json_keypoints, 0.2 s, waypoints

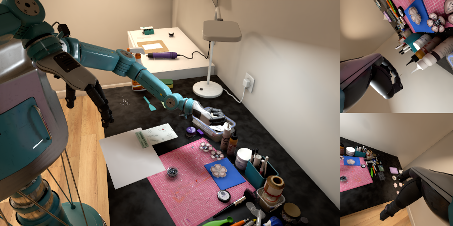R 404 71 443, 0 0 -100, 100 0 0, 96, tips 15 -12 123, 21 106 124, 4 106 125. L 597 552 185, 75 65 -6, -66 75 -3, 0, tips 18 -38 106, 19 -53 107, 6 -44 69. Camera 771 -201 754, -40 69 -60, 87 50 0
{"right": {"points": [403.6, 70.7, 562.7, 345.6, 70.7, 442.7, 461.6, 70.8, 442.7], "thumb": [15.0, -12.0, 123.1], "index": [21.2, 105.6, 124.3], "middle": [4.0, 106.3, 125.3]}, "left": {"points": [506.8, 473.6, 192.0, 590.7, 559.7, 184.8, 603.8, 544.6, 185.3], "thumb": [17.6, -37.6, 106.0], "index": [19.0, -52.8, 107.4], "middle": [6.4, -43.5, 69.4]}}

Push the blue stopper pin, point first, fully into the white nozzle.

{"right": {"points": [403.6, 70.8, 562.7, 345.5, 70.8, 442.7, 461.5, 70.8, 442.7]}, "left": {"points": [516.2, 486.6, 182.7, 603.5, 569.6, 181.5, 616.0, 554.0, 181.6], "thumb": [17.7, -39.2, 105.1], "index": [18.9, -51.5, 106.7], "middle": [6.3, -43.5, 69.9]}}
